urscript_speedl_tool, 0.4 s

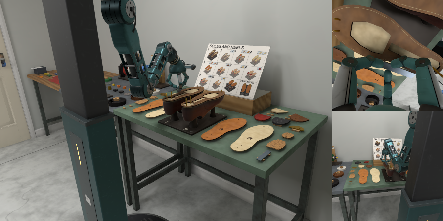R 50 389 1366, 6 100 5, -78 8 -62, 20, tips 0 -19 135, 14 8 136, -17 10 137. Base. Camera 553, -2 35 94, 100 6 0

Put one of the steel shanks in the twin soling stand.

speedl(in_tool([0.074, -0.002, 0.042, 0.00, 0.00, 0.00]), a=5)
rq_move(247)
set_thumb([0.000, 0.000, 0.000])
set_index([0.000, 0.000, 0.000])
set_middle([0.000, 0.000, 0.000])
set_base([0.000, 0.000, 0.000])
